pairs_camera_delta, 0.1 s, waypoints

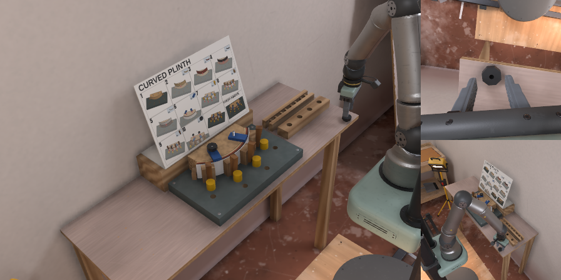R 528 -115 1775, 7 78 63, -51 57 -65, 43. Base. Camera 1958, -7 -78 -63

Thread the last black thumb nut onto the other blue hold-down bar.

position x=+1 y=+15 z=+11 rotation rx=-0.2 ry=+0.4 rz=+0.3 | base forward=+0 left=+0 turn_left=+0.0
